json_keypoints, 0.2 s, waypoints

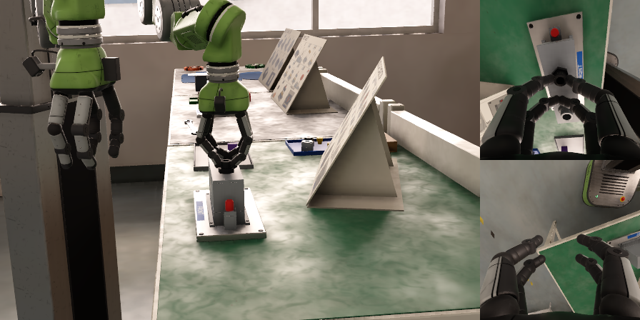R 316 -470 207, 0 1 -100, -11 99 1, 52, tips 18 -34 147, 18 34 146, -18 34 147, -18 -33 146. L 379 -130 123, -2 7 -100, -96 -29 -1, 13, tips 19 14 146, 18 -15 147, -18 -5 143, -18 5 142. Base. Camera 843 -1201 412, -37 90 -24, 93 37 -3
{"right": {"points": [316.1, -471.0, 327.1, 320.0, -506.1, 206.9, 311.8, -434.7, 207.3], "thumb": [18.4, -33.7, 146.8], "index": [18.4, 34.2, 146.4], "middle": [-18.4, 34.1, 147.0], "ring": [-18.4, -33.4, 146.2]}, "left": {"points": [380.7, -138.7, 242.5, 363.0, -134.8, 122.7, 394.6, -125.4, 122.9], "thumb": [18.5, 14.1, 146.4], "index": [18.4, -14.9, 146.8], "middle": [-18.4, -5.4, 142.9], "ring": [-18.4, 4.6, 142.5]}, "base": [0.0, 0.0, 0.000]}

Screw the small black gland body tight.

{"right": {"points": [316.1, -470.3, 327.0, 320.4, -505.9, 207.0, 311.8, -435.3, 206.9], "thumb": [18.4, -33.0, 145.9], "index": [18.4, 33.7, 147.1], "middle": [-18.4, 34.0, 147.0], "ring": [-18.4, -33.8, 146.3]}, "left": {"points": [385.6, -139.7, 242.5, 375.8, -131.0, 122.8, 395.8, -132.2, 122.8], "thumb": [18.3, -9.7, 134.0], "index": [18.4, 20.6, 126.9], "middle": [-18.4, 17.9, 128.4], "ring": [-18.4, -17.9, 129.1]}, "base": [0.1, 0.1, 0.000]}
